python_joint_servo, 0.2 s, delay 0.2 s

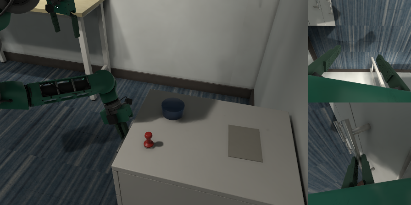R joints 29 -47 16 112 127 90 -62, 144 -431 22, -11 -42 -90, 23 -89 39, 12. L joints -37 -38 94 59 66 -155 103, 329 -13 306, 0 0 -100, 0 100 0, 104. Torso joints 177. Base. Camera -422 -881 785, 67 39 -63, 50 -87 0
right.servo_j([0.504, -0.825, 0.286, 1.947, 2.225, 1.575, -1.079])
right.gripper.move(0.012)
left.servo_j([-0.649, -0.655, 1.642, 1.027, 1.152, -2.704, 1.801])
left.gripper.move(0.104)
torso.move(0.177)
base.move(0.000, 0.000, 0.000)

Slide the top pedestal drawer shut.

right.servo_j([0.495, -0.829, 0.287, 1.954, 2.219, 1.577, -1.069])
right.gripper.move(0.029)
left.servo_j([-0.650, -0.653, 1.641, 1.026, 1.151, -2.703, 1.801])
